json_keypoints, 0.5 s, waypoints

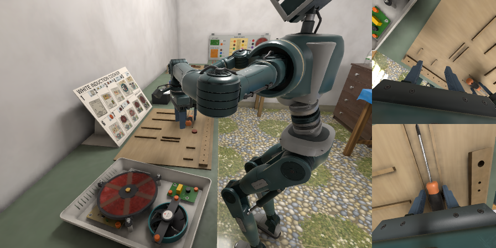R 469 145 805, 0 0 -100, -83 -56 0, 42. L 300 394 932, 0 0 -100, 87 -49 0, 56. Base. Camera -173 859 1275, 61 -64 -47, -73 -68 -1
{"right": {"points": [469.0, 145.0, 924.8, 495.1, 162.1, 804.8, 443.5, 127.2, 804.8]}, "left": {"points": [300.0, 393.5, 1051.8, 332.7, 375.2, 931.6, 266.7, 412.4, 931.9]}, "base": [0.0, 0.0, 0.000]}

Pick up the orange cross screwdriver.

{"right": {"points": [468.8, 145.0, 924.8, 484.2, 154.9, 804.9, 454.2, 134.6, 804.8]}, "left": {"points": [300.2, 393.7, 1051.7, 332.9, 375.4, 931.6, 266.9, 412.6, 931.8]}}
